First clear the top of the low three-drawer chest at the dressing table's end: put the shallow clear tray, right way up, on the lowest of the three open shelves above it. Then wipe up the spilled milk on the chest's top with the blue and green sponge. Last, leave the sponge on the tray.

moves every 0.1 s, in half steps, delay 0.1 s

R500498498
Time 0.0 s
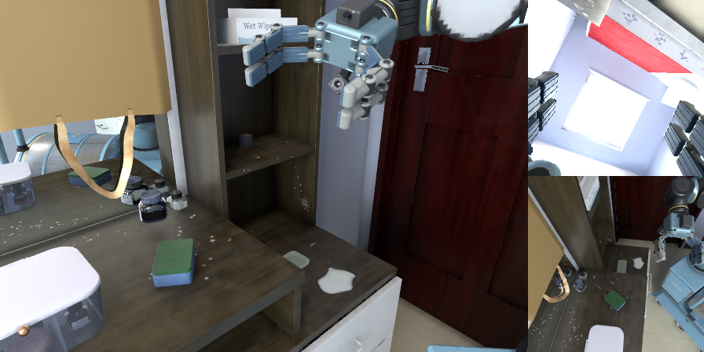C524 R513518349434534433575525439120

R500508506507498504500
R503522520517494510495
R506542538529488517500
R508558556541484523497
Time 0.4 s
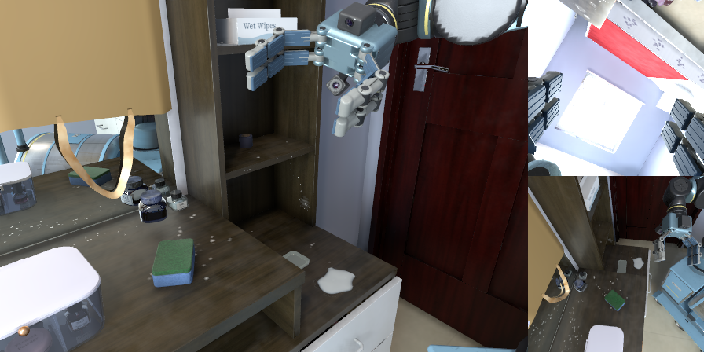C524 R514521352434535434575533443115

R509570568551478528500
R511574574555476529497
R512578578557472529500
R514580577556470527497
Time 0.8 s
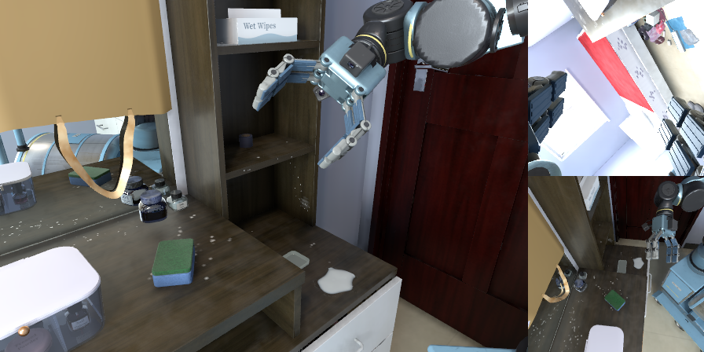C524 R516535366436544438572563471109

R512580578556468527500
R512580578556468527497
R512580579556466525500
R512580579553464523496
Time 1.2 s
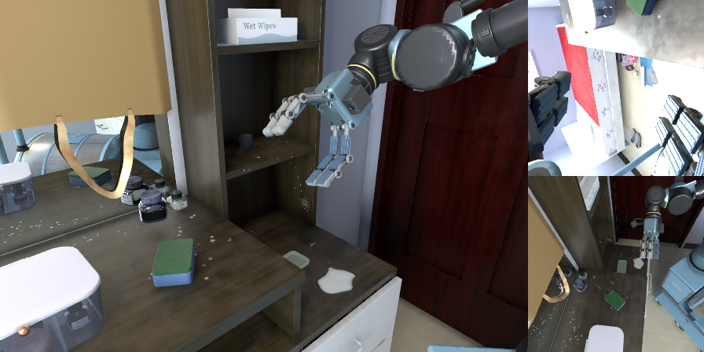C524 R519551382439555443559580513102

R510582580553462522500
R513582581553460522497
R513582581552458520500
R513580581552456518497
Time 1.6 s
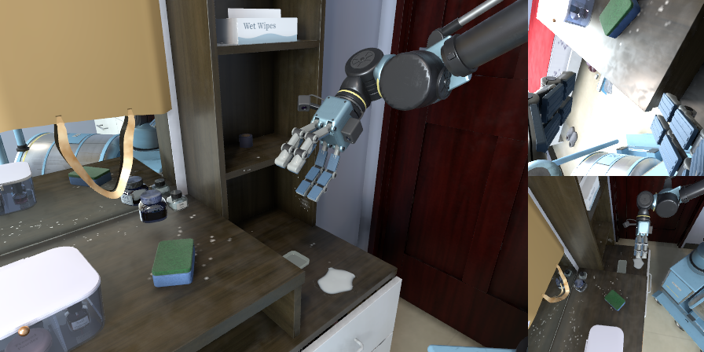C524 R522568399443564449536576555094

R511582582550456516500
R513582583550454516497
R514582585547452515500
R513582583547450513496
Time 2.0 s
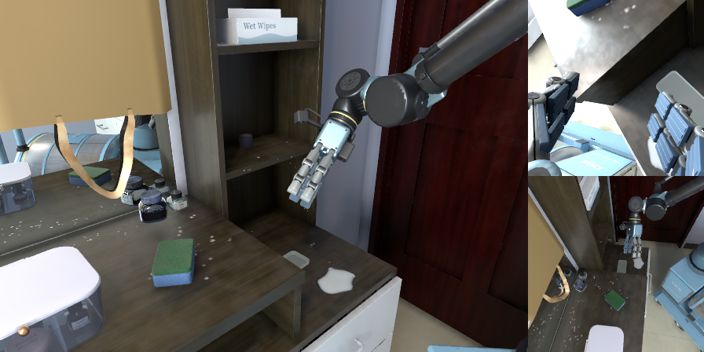C524 R524585416449574456505554584088

R511584584544448511500
R510584580544446511500
R505584569542446510500
R500584549539446509500
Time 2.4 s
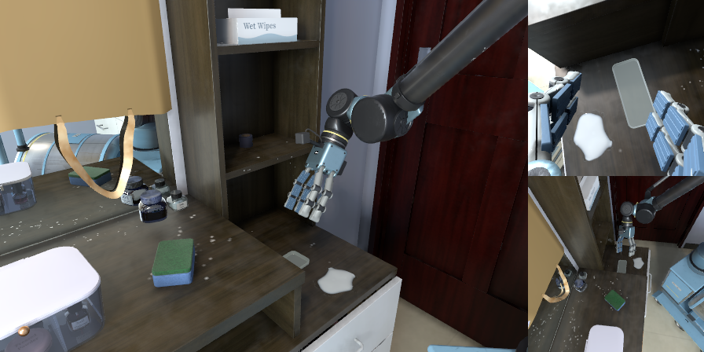C524 R527602432457582462468526591083

R490582527533450506500
R485574508528456505497
R484560496521464503500
R487542489517474502500
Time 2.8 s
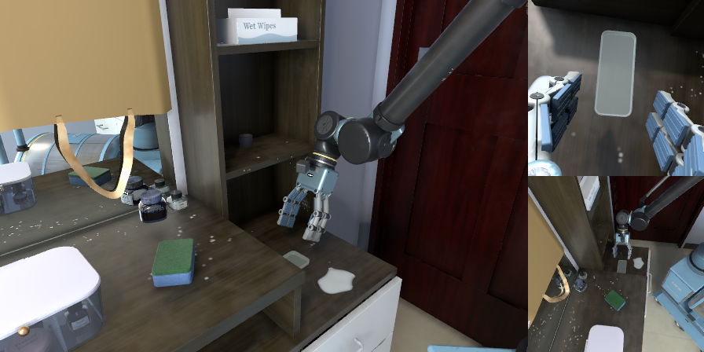C524 R525618437464587467439505579081

R490524492510486499500
R494506493504494501500
hold
hold
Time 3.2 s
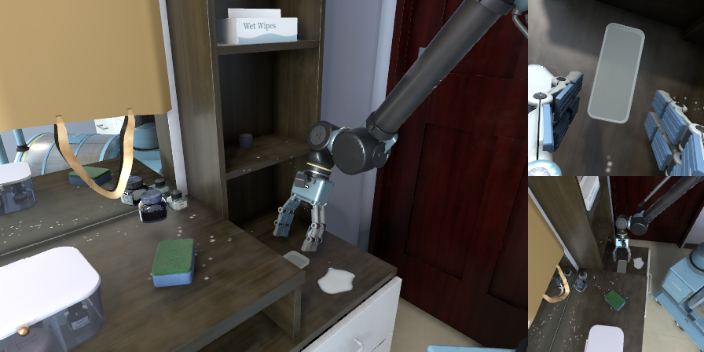C524 R523623436467589469431500573080

R500498500
hold
hold
hold
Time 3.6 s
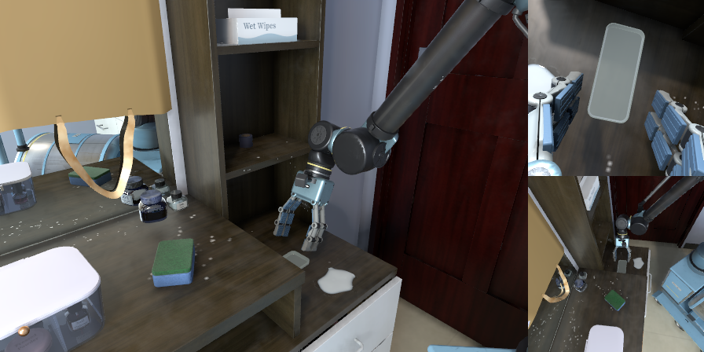C524 R523623436467589469431500573080

R500496498
hold
hold
hold
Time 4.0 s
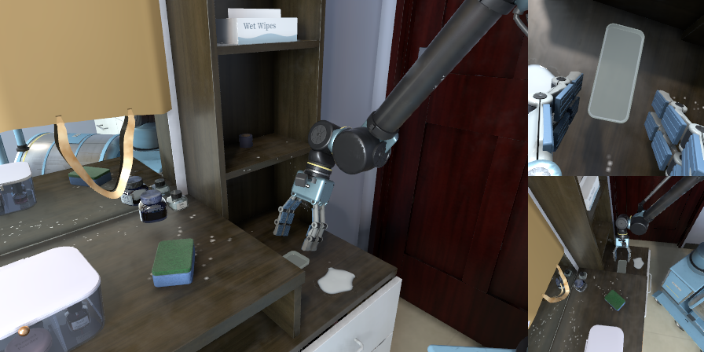C524 R523623436467589469431500573080

R494514493
R489528488
R484538486
R485536483
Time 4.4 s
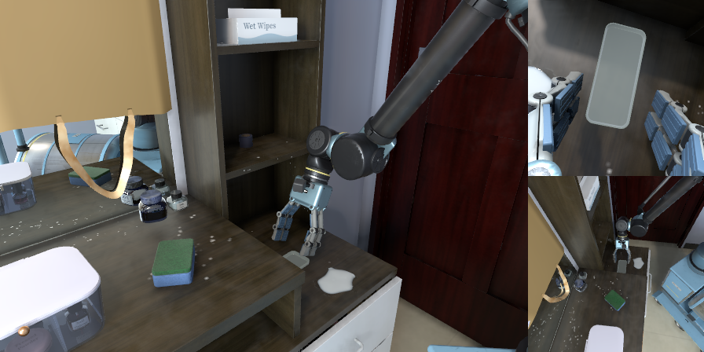C524 R522627435467589469431500573080

R486534485
R488530486
R492518492
hold
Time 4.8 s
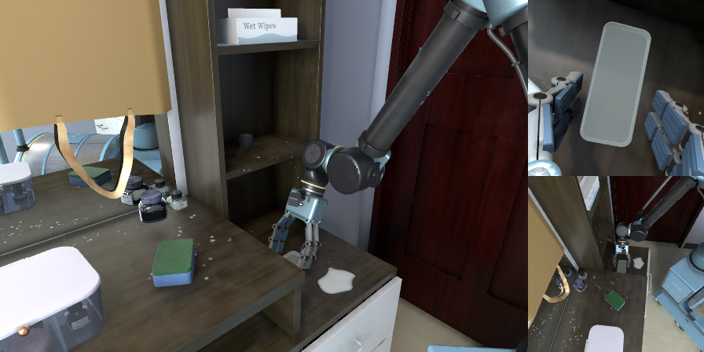C524 R519634432467589469431500573080

hold
R500498500500500500479
hold
hold
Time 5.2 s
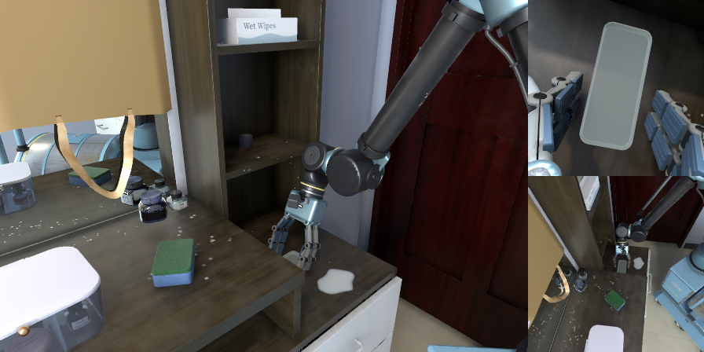C524 R519634432467589469431500573076

hold
hold
hold
R501476498500500500497
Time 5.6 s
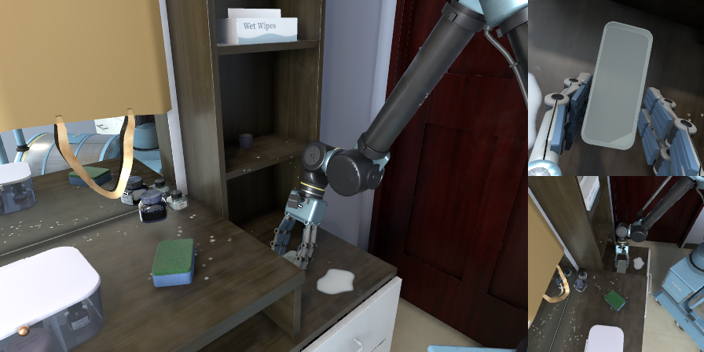C524 R519634432467589469431500573061

R504452499500504500500
R510436499500516500500
R515434502500528500500
R523432502500542502500
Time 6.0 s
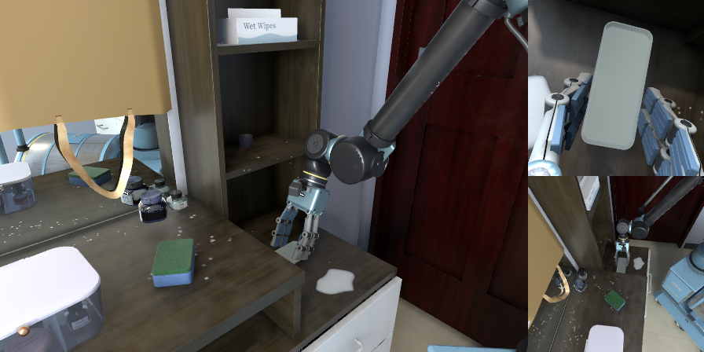C524 R521625432465589471437500577061

R528430503502550501500
R532428504502552501500
R533428506500552502500
R533428506500554502500
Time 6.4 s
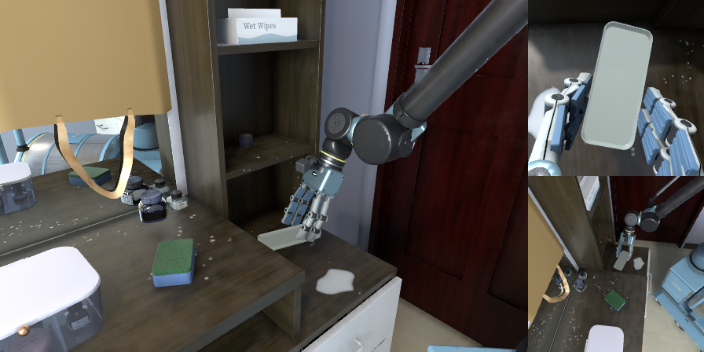C524 R526611434457589485465499594061

R532430504500554502500
R532430504502554501500
R533430506503554503500
R532428504502554501500
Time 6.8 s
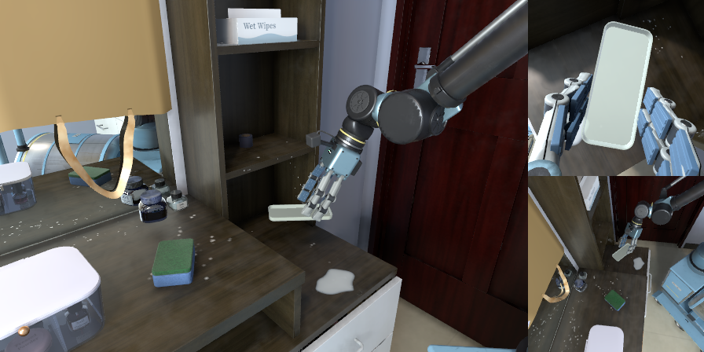C524 R533597435454589502503499600061

R532428504500552502500
R532428504500552502500
R533428506500552502500
R529430507502552501500
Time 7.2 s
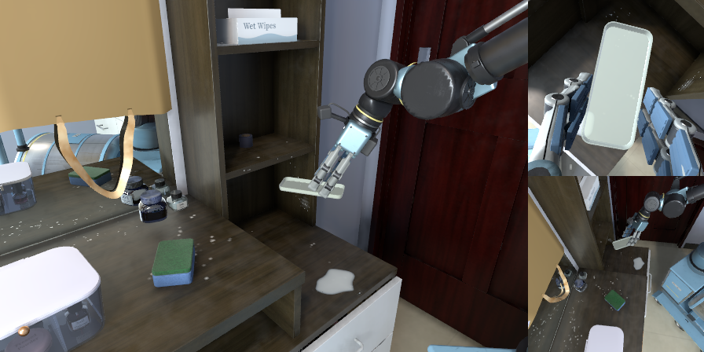C524 R540583437456588518538500592061

R525432508502552501500
R513436511502548501500
R503442514502544501500
R493456514502534501500
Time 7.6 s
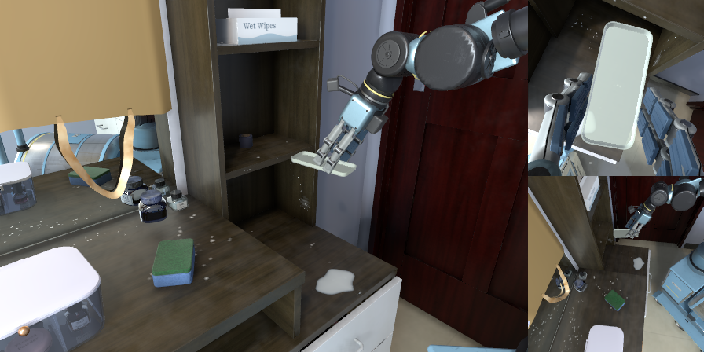C524 R544570439465588533568500574061

R492470508500522502500
R493484506500512502500
hold
hold
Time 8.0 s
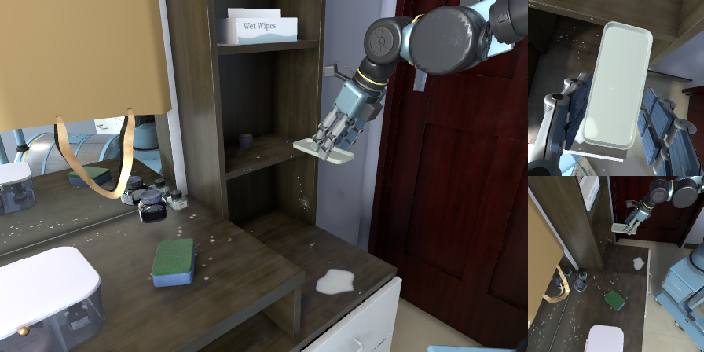C524 R544564441469587538578500563061

hold
hold
hold
R499498496
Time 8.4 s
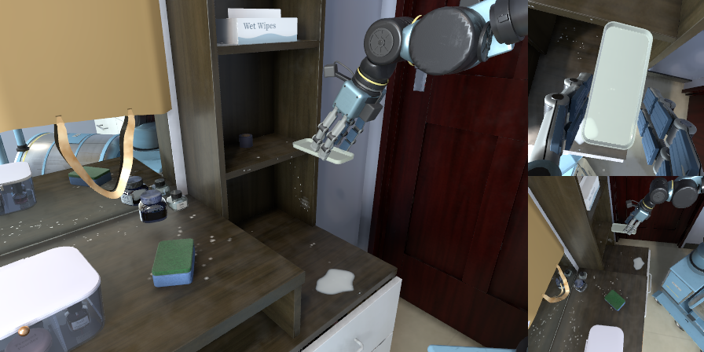C524 R544565441469587538578500563061

hold
R499498496
hold
hold
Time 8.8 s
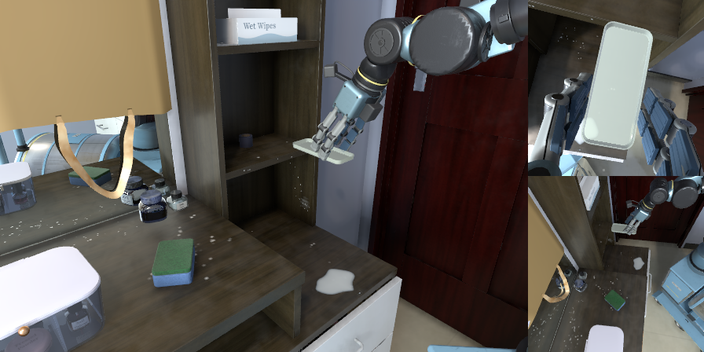C524 R543565441469587538578500563061

R488500511
R474500527
R456500546
R448498557
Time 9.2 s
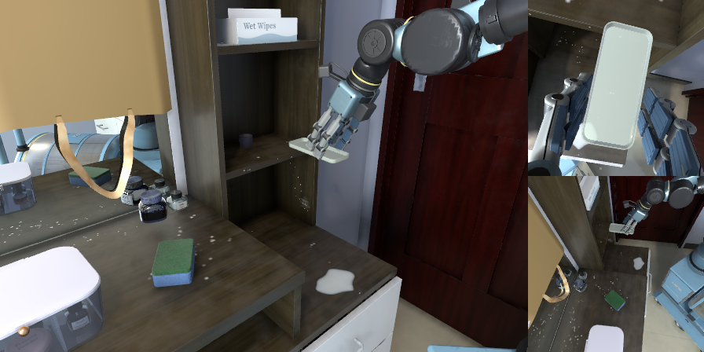C524 R540565445469587538578500563061

R443500566
R441500567
R439500567502500501500
R439500567
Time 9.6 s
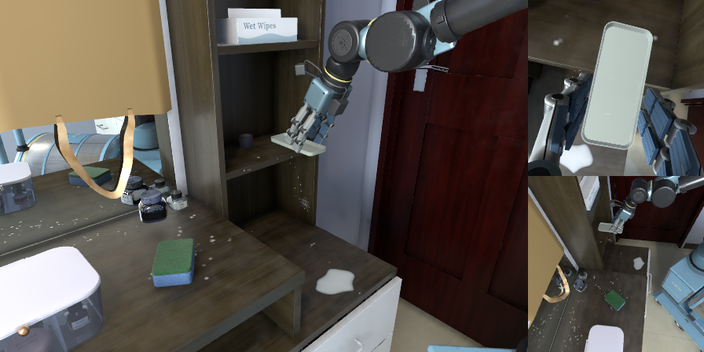C524 R529565458469587538578500563061

R443500566
R446500561
R458506546500500500500
R471514530498500499500
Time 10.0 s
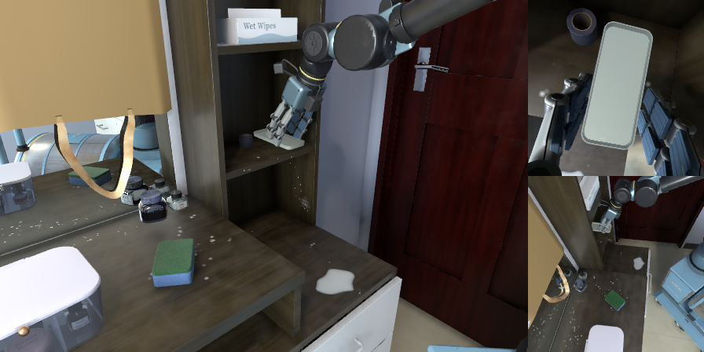C524 R518566472469587538578500563061

R485520514497500497500
R493520506495500495516
R498512500
hold
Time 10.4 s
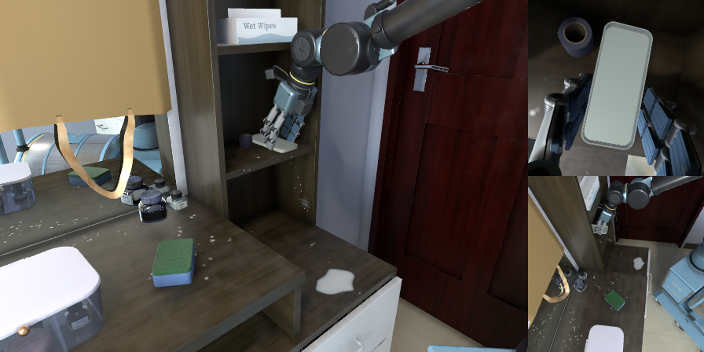C524 R515570475471589536578500563066

hold
hold
hold
R511484485
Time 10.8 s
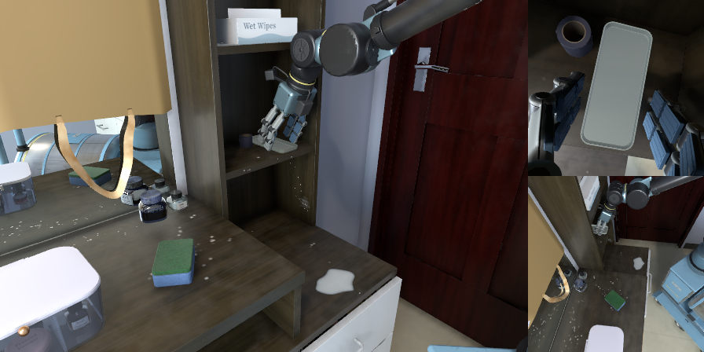C524 R515570475471589536578500563077

R523472469
R545468443
R556476428
R552484412
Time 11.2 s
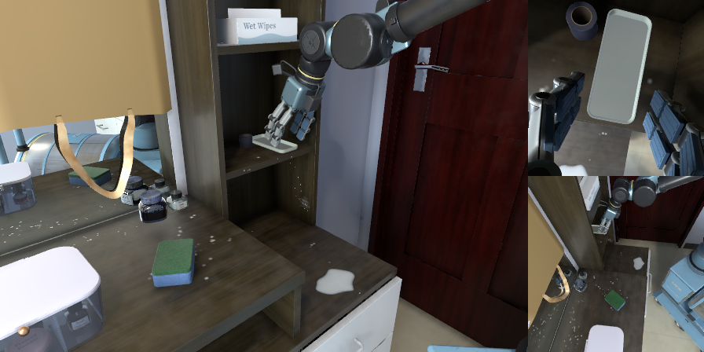C524 R521566468471589536578500563077

R530494408500504498503
R491498401500508498500
R460500401498514499500
R435502399498516499500
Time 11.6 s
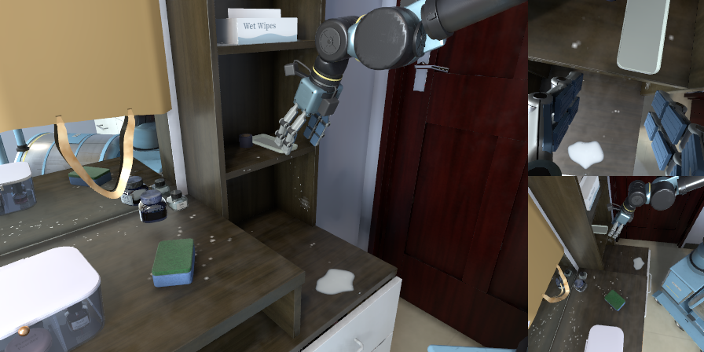C524 R524565449473589537580500560080

R426502397498516499500
R421502394498516499500
R421502394496516501500
R422504396496516501500
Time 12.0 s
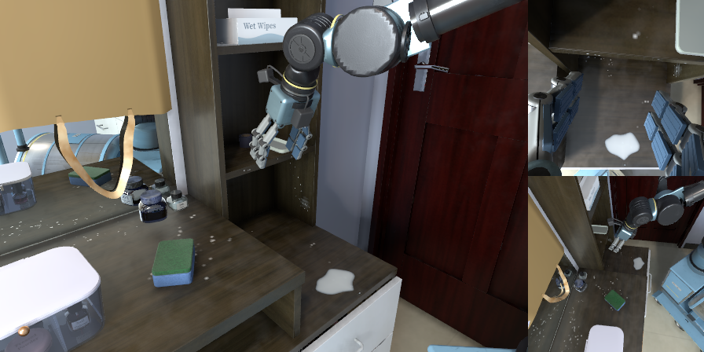C524 R510566429478590539587499550080

R424504396496516501503
R422504396496516499500
R421504394496516499500
R421504394496516499500
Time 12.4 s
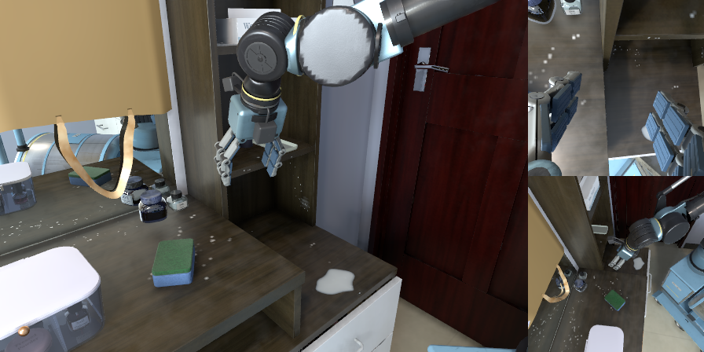C524 R495566408483590540592500540083

R421504394496514501500
R420504397496514501500
R422506398496516499500
R427514407496516499500
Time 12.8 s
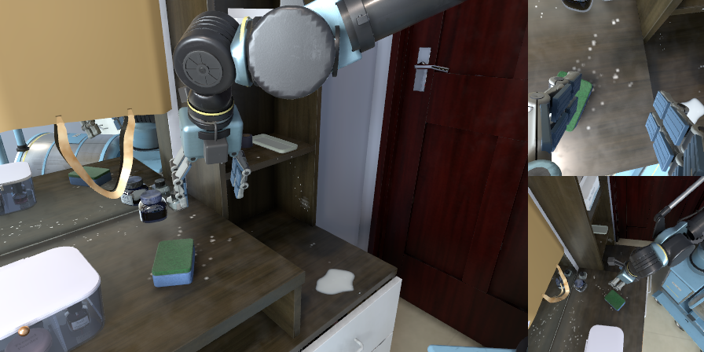C524 R480567388487591540595500530083

R433524422496516499500
R448544451496516499500
R462560481498514499500
R480560503498512500500
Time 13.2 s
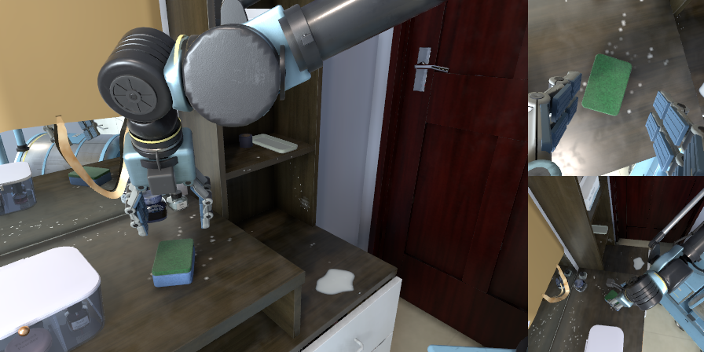C524 R468574374493592539598500518083

R490546509498508500500
R498524507
R499508502
hold
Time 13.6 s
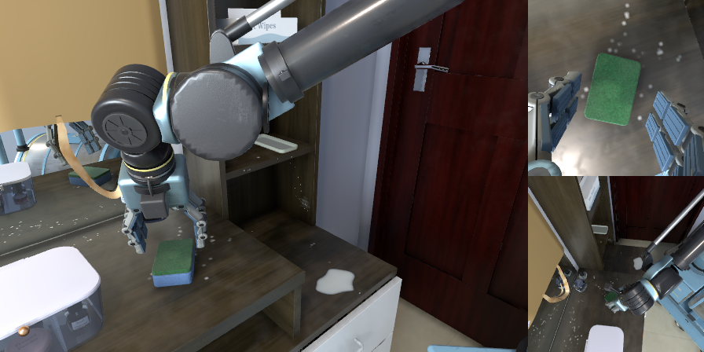C524 R466582376495592539599500514083

hold
hold
R498514500
R495530505
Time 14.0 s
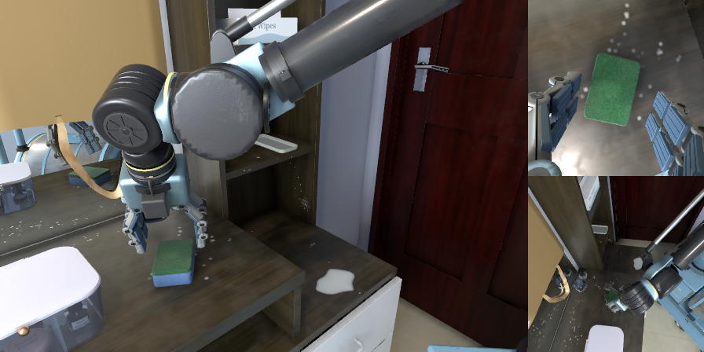C524 R466582376495592539599500514083

R494540510500502500500
R496538509
R496538507
R495532505
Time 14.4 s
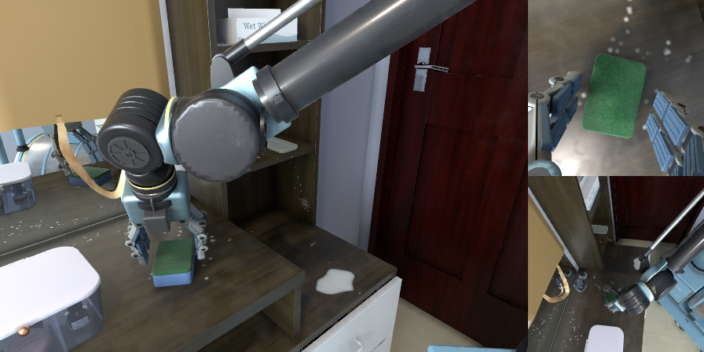C524 R465590378495592539599500513083

R497520503
hold
hold
R500498498500500500469
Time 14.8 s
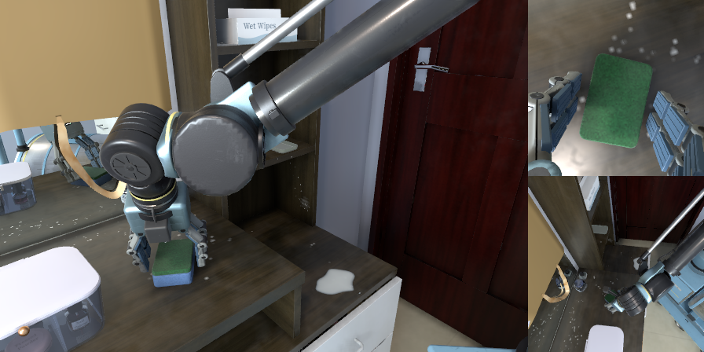C524 R464593379495592539599500513083

hold
hold
hold
R501500498500500500497
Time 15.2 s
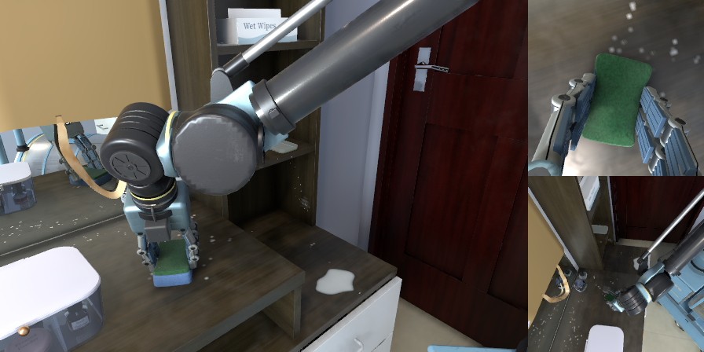C524 R464593379495592539599500513054

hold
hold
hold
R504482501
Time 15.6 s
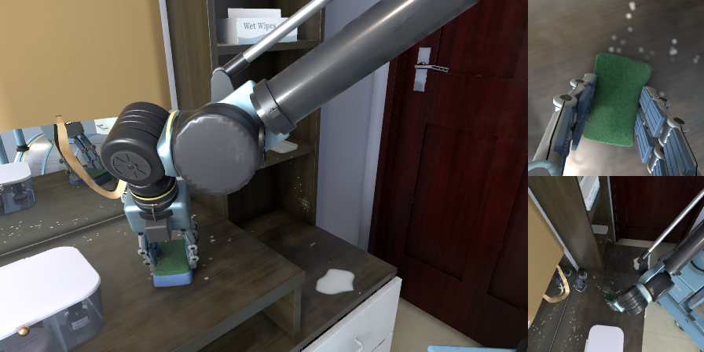C524 R465593379495592539599500513052

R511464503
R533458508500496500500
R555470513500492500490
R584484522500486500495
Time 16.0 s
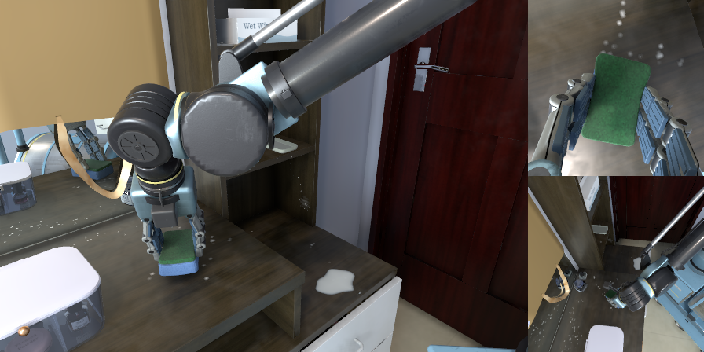C524 R469587380494592538599500515057

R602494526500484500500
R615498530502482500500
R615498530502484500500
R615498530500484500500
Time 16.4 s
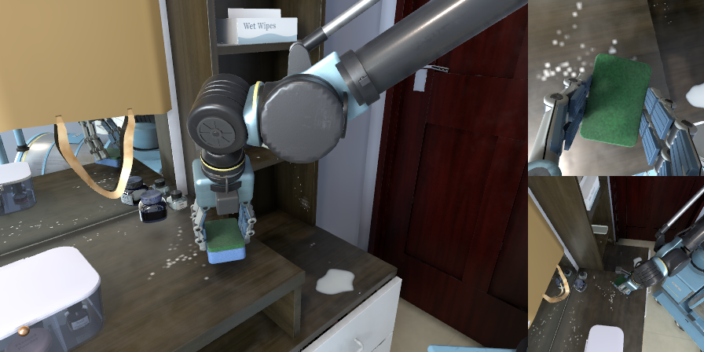C524 R489586386489592538597500526063

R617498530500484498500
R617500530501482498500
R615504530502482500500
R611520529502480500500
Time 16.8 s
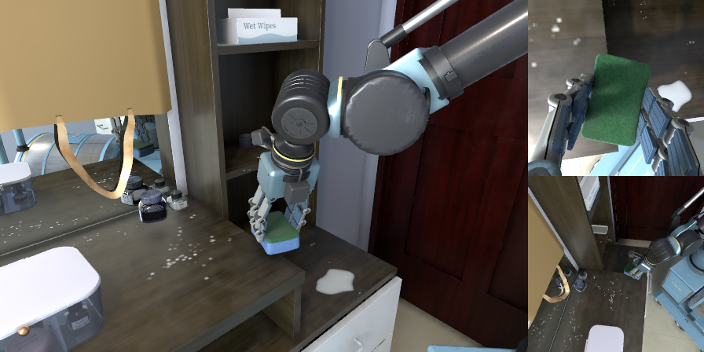C524 R513586393485592536593500538052

R604538527502480500500
R582562522501480498500
R562582517500480498500
R536598511500480498500
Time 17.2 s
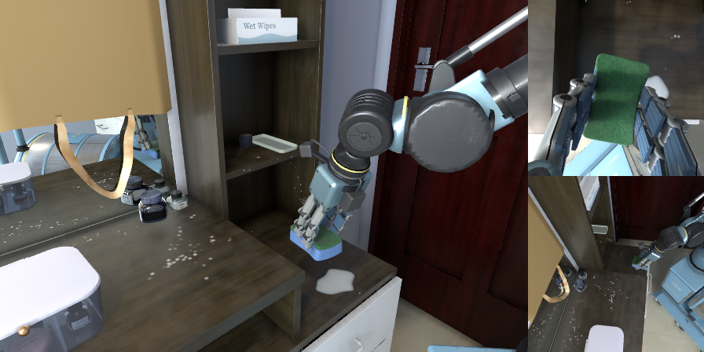C524 R532596398480592533586501551052

R522602507502482500500
R509602504501486498500
R506596500500486498500
R502574501500490498500
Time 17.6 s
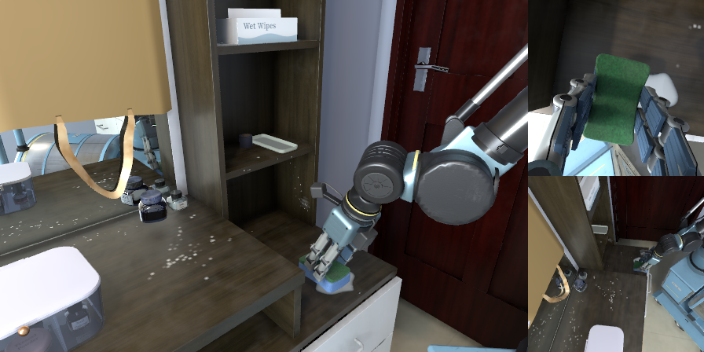C524 R536617400476592531579500561052

R502550500500492498500
R501524498
hold
hold
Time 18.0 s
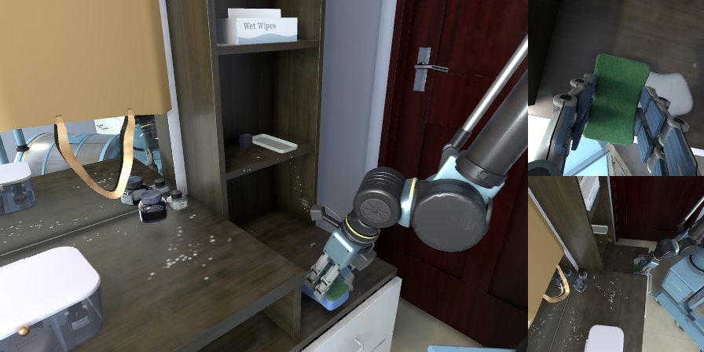C524 R537626400474592530576500565052

hold
hold
hold
R498498499
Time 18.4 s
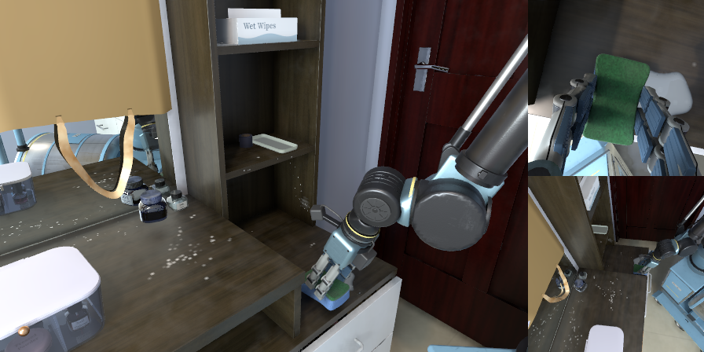C524 R537626400475592530576500565052

hold
hold
hold
R500514498
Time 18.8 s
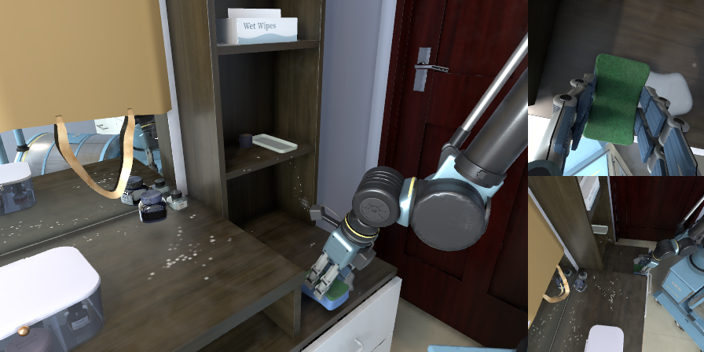C524 R537626400475592530576500565052

R501530498
R507532504
R517520510
R525510518
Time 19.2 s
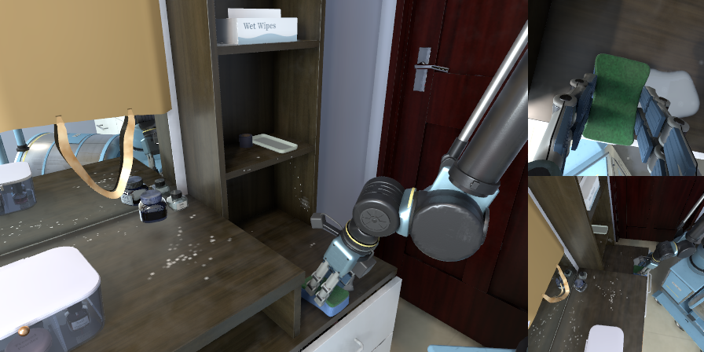C524 R538631401474592530576500565052

R531504523
R534502526
R536500526
R534500526
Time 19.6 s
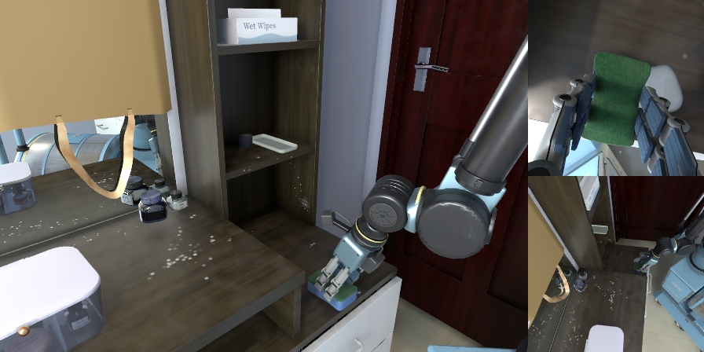C524 R544632406474592530576501565052

R534500526
R534500526
R534500526
R534500526
